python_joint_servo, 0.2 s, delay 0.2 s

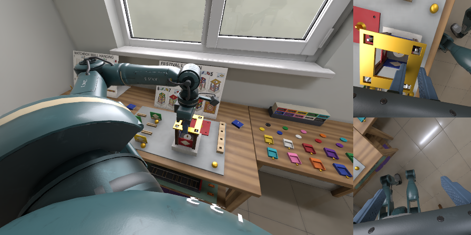R joints 144 48 -113 110 -52 97 -123, 361 -208 382, 0 0 -100, 0 -100 0, 110. L joints 83 75 -82 129 -90 92 -7, 343 295 167, 0 -1 -100, -86 -50 0, 24. Torso joints 335. Base. Head 48 42. Camera 85 63 530, 49 56 -67, 75 -66 0
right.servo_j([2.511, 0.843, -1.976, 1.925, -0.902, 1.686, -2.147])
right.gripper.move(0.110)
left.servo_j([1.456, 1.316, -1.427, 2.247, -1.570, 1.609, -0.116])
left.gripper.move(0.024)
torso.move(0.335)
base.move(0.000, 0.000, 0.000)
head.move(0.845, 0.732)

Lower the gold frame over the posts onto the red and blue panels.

left.servo_j([1.434, 1.317, -1.439, 2.248, -1.595, 1.586, -0.116])
left.gripper.move(0.000)
